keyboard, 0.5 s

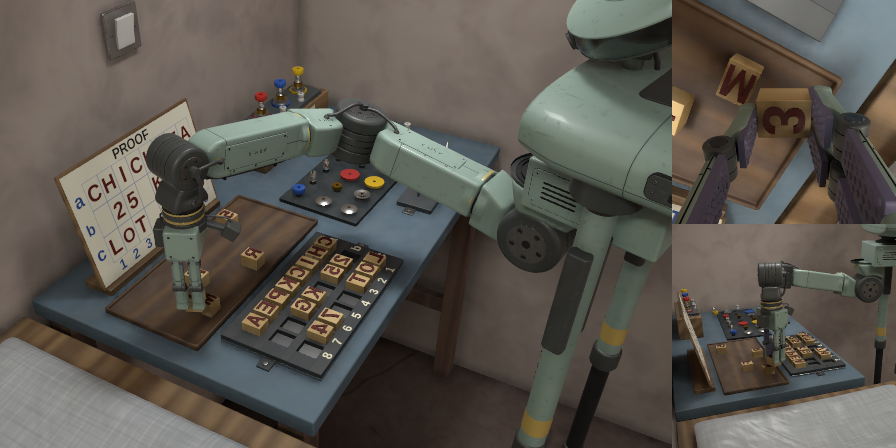R -222 767 884, -1 100 0, -1 0 -100, 35. Base. Camera 852, 1 58 82, 100 -2 0

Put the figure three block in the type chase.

> d97 r2 w13 e47 x7
